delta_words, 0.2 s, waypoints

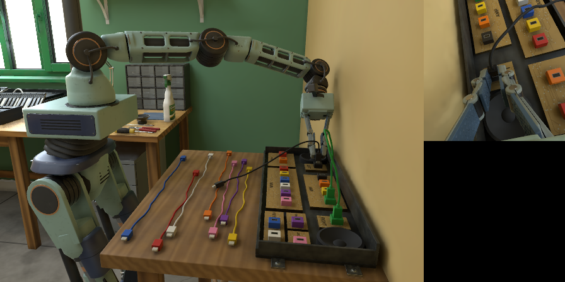R 306 323 961, -11 74 -67, -98 1 17, 15. Base. Camera 384, 0 29 96, 100 1 0

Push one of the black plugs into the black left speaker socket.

R right 1 down 19 tipaway 1 close 15 B500500500
